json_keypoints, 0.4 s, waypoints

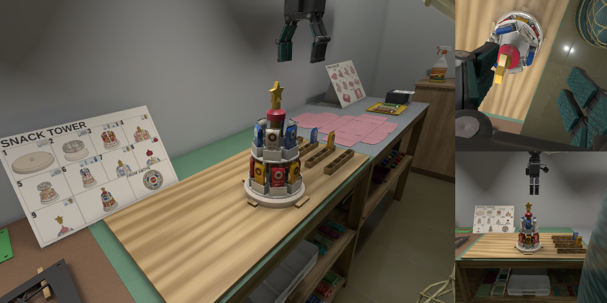R 654 -193 1195, 1 1 -100, -79 61 0, 80. Base. Camera 734 480 1246, 16 -89 -42, -99 -15 -5
{"arm": {"points": [652.8, -194.1, 1314.9, 693.1, -223.9, 1195.1, 614.3, -162.9, 1194.8]}, "base": [0.0, 0.0, 0.000]}

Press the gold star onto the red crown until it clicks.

{"arm": {"points": [600.5, -196.5, 1314.1, 640.0, -226.9, 1194.1, 561.2, -165.8, 1194.2]}, "base": [0.1, 0.0, 0.000]}
